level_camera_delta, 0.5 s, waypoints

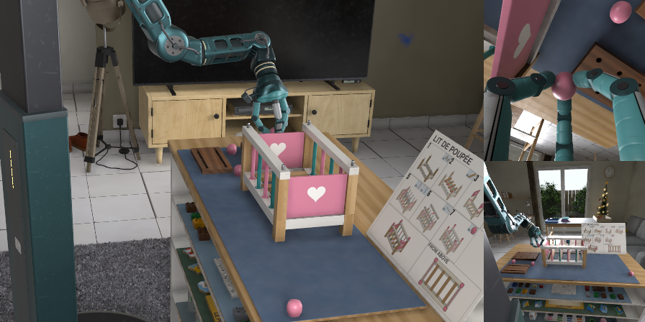R 119 646 1895, 18 98 -5, -25 9 96, 24, tips 0 -21 151, 17 10 151, -18 10 151. Base. Camera 795, 1 36 93, 100 -4 0

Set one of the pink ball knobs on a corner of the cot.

R528448499500441503486t500509496i488493494m513493494 B500500500
